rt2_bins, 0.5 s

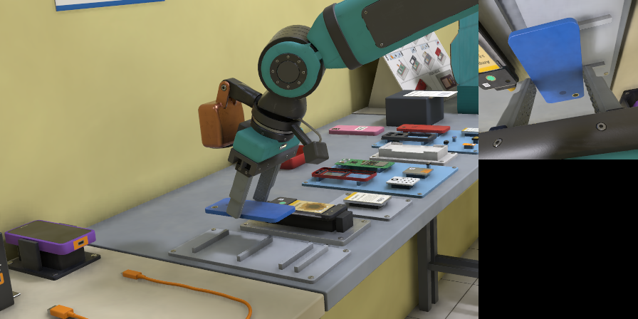R 703 21 67, 41 -9 -91, 21 98 0, 59. Base. Camera 320 903 367, 39 -89 -24, -92 -39 -9

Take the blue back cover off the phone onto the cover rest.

0 138 142 104 128 128 128 141 128 128 128
